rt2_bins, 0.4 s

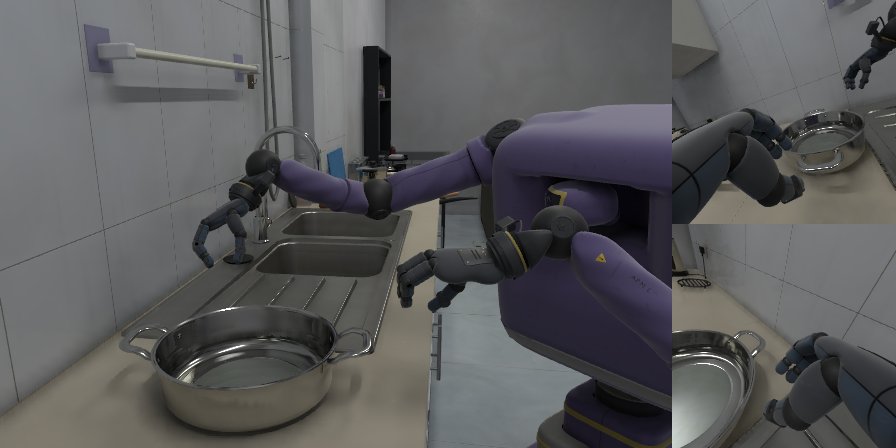R 679 -410 159, 13 45 -88, 95 -30 -1, 34, tips 17 15 105, 26 65 107, 7 65 107. L 532 -45 160, 26 -49 -83, -89 22 -40, 34, tips 17 -15 105, 26 -65 106, 7 -65 106. Camera 1013 473 437, -53 -81 -23, -83 55 -2

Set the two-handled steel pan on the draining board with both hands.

0 176 157 131 78 106 114 149 128 128 128 128 128 128 128 128 128 139 110 123 155 107 105 148 128 128 128 128 128 128 128 128 128
